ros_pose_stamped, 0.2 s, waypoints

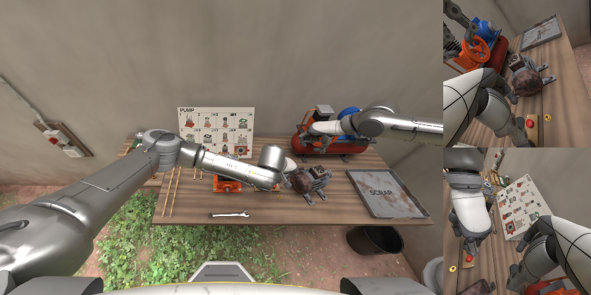R 559 -358 288, 0 0 -100, 62 79 0, 14, tips 16 30 122, 17 72 124, 7 47 80, -11 43 71. L 483 -263 167, -1 1 -100, -49 87 1, 15, tips 16 -29 122, 18 -73 123, 7 -47 80, -11 -43 71. Base. Head 0 49. Camera 134 -4 780, 66 0 -75, 0 -100 0
right_pose: {position: {x: 0.5590, y: -0.3579, z: 0.2883}, orientation: {x: 0.325, y: 0.946, z: -0.002, w: 0.001}}
right_gripper: {position: 0.0136}
right_thumb: {thumb_x: 0.0162, thumb_y: 0.0297, thumb_z: 0.1223}
right_index: {index_x: 0.0175, index_y: 0.0724, index_z: 0.1242}
right_middle: {middle_x: 0.0071, middle_y: 0.0466, middle_z: 0.0797}
right_ring: {ring_x: -0.0108, ring_y: 0.0434, ring_z: 0.0713}
left_pose: {position: {x: 0.4833, y: -0.2627, z: 0.1672}, orientation: {x: 0.253, y: -0.967, z: -0.005, w: 0.002}}
left_gripper: {position: 0.0148}
left_thumb: {thumb_x: 0.0162, thumb_y: -0.0289, thumb_z: 0.1217}
left_index: {index_x: 0.0179, index_y: -0.0728, index_z: 0.1232}
left_middle: {middle_x: 0.0067, middle_y: -0.0469, middle_z: 0.0799}
left_ring: {ring_x: -0.0107, ring_y: -0.0433, ring_z: 0.0713}
base: {forward: 0.0000, left: 0.0000, turn_left: 0.000}
head: {pan: 0.001, tilt: 0.850}

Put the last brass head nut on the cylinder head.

right_pose: {position: {x: 0.5588, y: -0.3578, z: 0.2880}, orientation: {x: 0.325, y: 0.946, z: -0.002, w: 0.000}}
right_gripper: {position: 0.0132}
right_thumb: {thumb_x: 0.0163, thumb_y: 0.0302, thumb_z: 0.1223}
right_index: {index_x: 0.0173, index_y: 0.0722, index_z: 0.1241}
right_middle: {middle_x: 0.0071, middle_y: 0.0466, middle_z: 0.0799}
right_ring: {ring_x: -0.0107, ring_y: 0.0434, ring_z: 0.0710}
left_pose: {position: {x: 0.4809, y: -0.2852, z: 0.1168}, orientation: {x: 0.247, y: -0.969, z: 0.000, w: -0.001}}
left_gripper: {position: 0.0143}
left_thumb: {thumb_x: 0.0158, thumb_y: -0.0289, thumb_z: 0.1217}
left_index: {index_x: 0.0174, index_y: -0.0726, index_z: 0.1232}
left_middle: {middle_x: 0.0065, middle_y: -0.0466, middle_z: 0.0798}
left_ring: {ring_x: -0.0107, ring_y: -0.0433, ring_z: 0.0714}
base: {forward: 0.0000, left: -0.0001, turn_left: 0.000}
